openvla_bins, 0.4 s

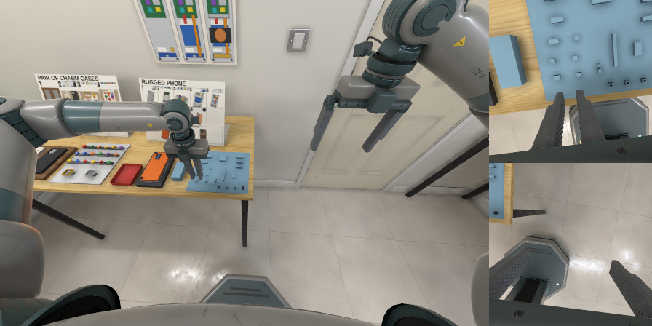R 255 -47 431, 0 66 75, 100 4 -3, 128. L -184 47 628, -1 67 75, 100 4 -2, 19. Base. Camera 1380, 0 -66 -75

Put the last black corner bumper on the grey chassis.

128 128 128 128 128 128 255 198 138 131 128 128 128 38 128 128 128
